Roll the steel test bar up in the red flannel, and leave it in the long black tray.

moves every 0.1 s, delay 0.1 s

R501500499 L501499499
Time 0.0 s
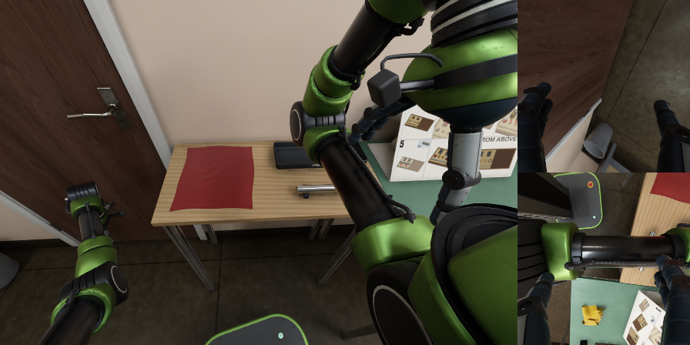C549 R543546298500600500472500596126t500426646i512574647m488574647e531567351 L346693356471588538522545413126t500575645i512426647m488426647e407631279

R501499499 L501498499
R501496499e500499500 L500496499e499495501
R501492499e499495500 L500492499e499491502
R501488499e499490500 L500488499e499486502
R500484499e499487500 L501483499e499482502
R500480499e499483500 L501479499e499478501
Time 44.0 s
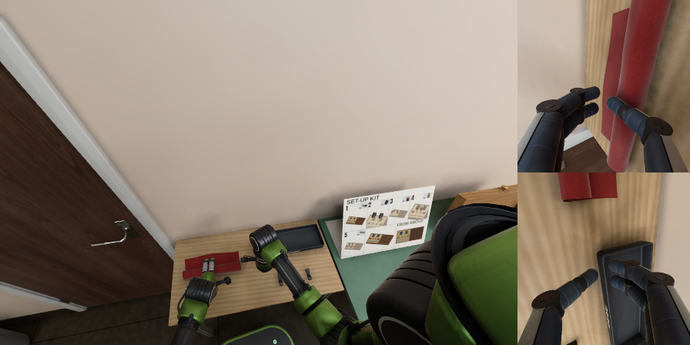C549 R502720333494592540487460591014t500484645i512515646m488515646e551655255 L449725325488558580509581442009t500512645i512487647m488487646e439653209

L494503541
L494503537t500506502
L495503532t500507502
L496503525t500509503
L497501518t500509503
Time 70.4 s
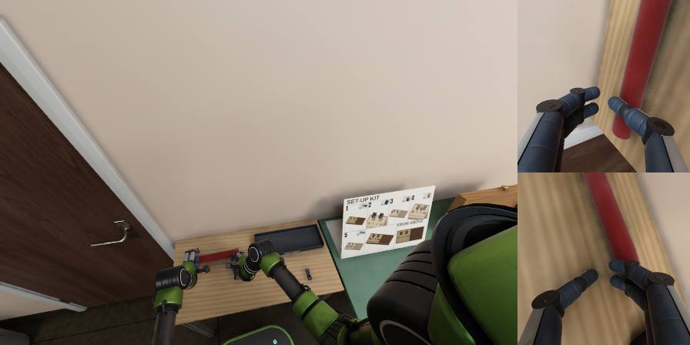C549 R473731329452578541509459591013t500484645i512515646m488515646e551655256 L432722333496558581520580444010t500514645i512487647m488487646e444654216

R502493499500500498500 L497508524
R503487499500499496500t500495500i500505500m500505500 L497504526t500502501
R504482501499499491500t500487500i500513500m500513500 L497503525500501499500t500505502
R504481506499499487500t500482500i500517500m500517500 L497502523
R503484512499499484500t500486500m500514500 L498502519t500508503
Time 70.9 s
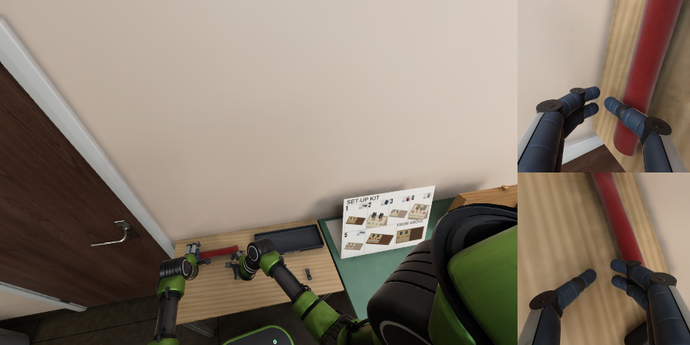C549 R474728329455580540507458591022t500480646i512519646m488519646e551655256 L430726343496558581520580444005t500509643i512487647m488487646e443655226

R501489517499499482500i500508500 L499502515t500509504
R501492521498499482500 L500503509t500509504
R500494522498499482500 Lt500510503
R500495522498499482500
R500495521498499482500 L501504499t500509502
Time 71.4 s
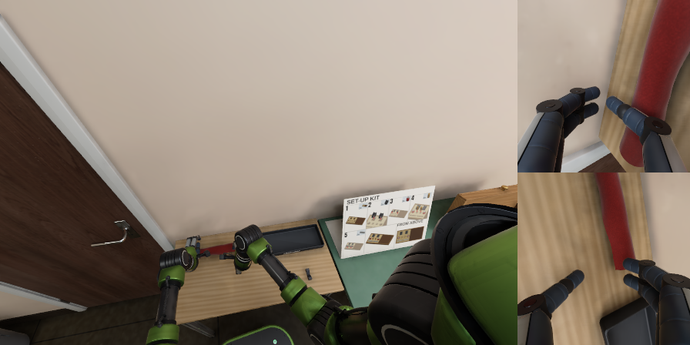C549 R475724336474589538496460592050t500466646i512532646m488533646e544655265 L429725349497558581520580443008t500512645i512487647m488487646e442655232

R500496519499499484500 Lt500510502
R500496517499499486500
Lt500510502
R501498505
R501499501
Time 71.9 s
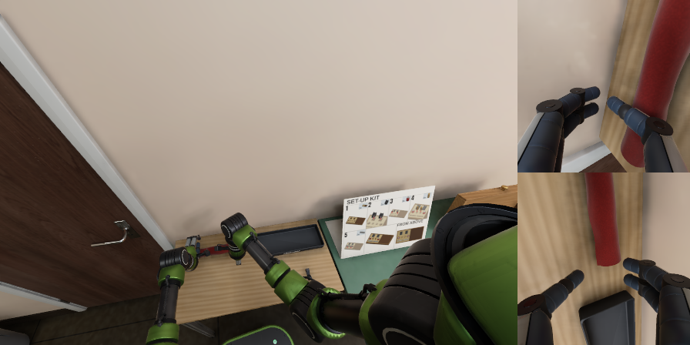C549 R475722343493593536487463592050t500466646i512533646m488533646e534652275 L429725349497559581520580443009t500513645i512487647m488487646e442655232

hold
hold
R497504503497500499500 Lt500510503
R494509507495499499500
R492514509492498498500
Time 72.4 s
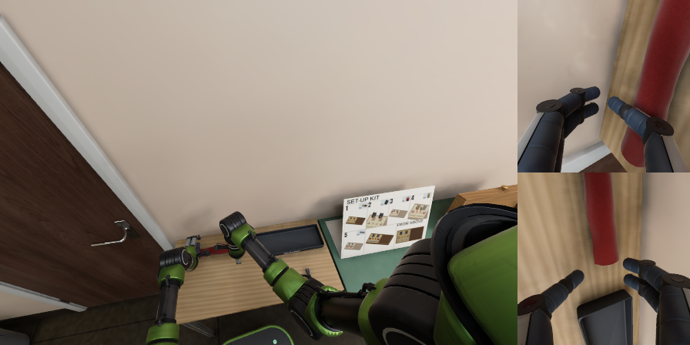C549 R475723344495593535486464592050t500466646i512533646m488533646e533652276 L429725349497559581520580443010t500514645i512487647m488487646e442655232

R492516510492498499500 Lt500509502
R494516509492498499500
R496515507494499499500
R498513504496499499500
R499511502t500504500i500496500m500496500 L502504497
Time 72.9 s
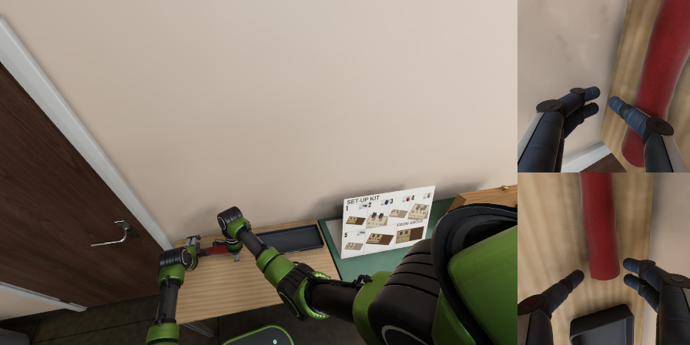C549 R473729347496597525483474595050t500466646i512533646m488533646e526648285 L429725349497559581520580443011t500514646i512487647m488487646e442655232

Rt500504499i500498500m500497500 L502500497
R500504500t500511498i500492499m500492499 L501495497t500508502
Rt500519495i500486497m500486497 L500490496
R500503501t500521494i500483496m500484496 L498487494500500501500t500510501i500496500m500496501
Rt500523491i500480494m500480494 L494487491494500501500t500517499i500487500m500487501
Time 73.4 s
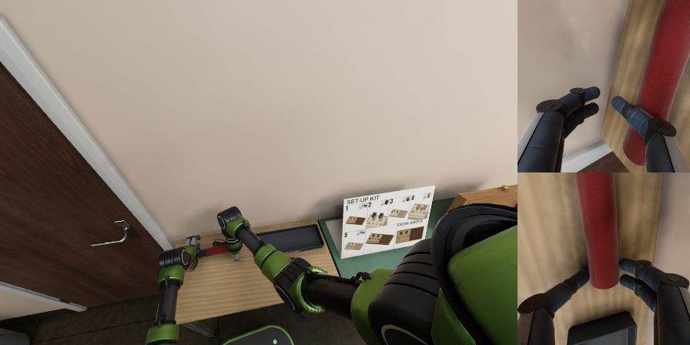C549 R472732348496597523483476596038t500473644i512528646m488528646e524647288 L430724349497559581520580443015t500519647i512487647m488487646e442655231

R501501499t500518493i500483495m500483495 L491489487487501502500t500515498i500481500m500481500
Rt500513495i500487496m500487496 L488493485482501502500t500508498
R501501498i500489497m500491498 L487496484479501502500t500501499
R501501499t500509497i500488497m500491498 L486499483478501502500
R501502499t500510496i500487496 L486499484478502502500
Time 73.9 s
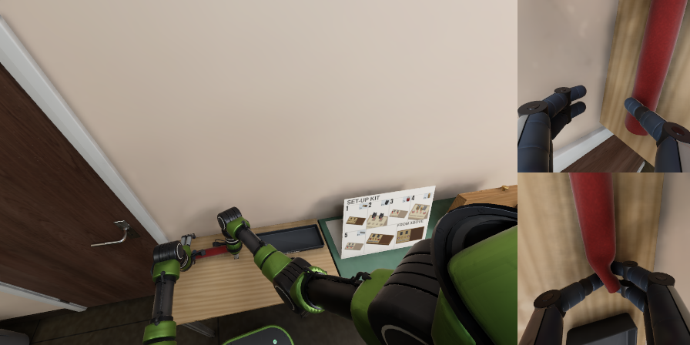C549 R472732347496597524483476595000t500495638i512511642m488507641e524647288 L426720343497571570518570431050t500535646i512469647m488469647e442655233

R501502499t500511496m500491497 L487500484478502502500
R501503499t500512495i500486495m500490496 L487501484478502502500
Rt500513494i500485494 L488503485479501502500
Ri500484494m500489495 L489504486481501502500
Rt500513493m500488495 L493503490487500502500
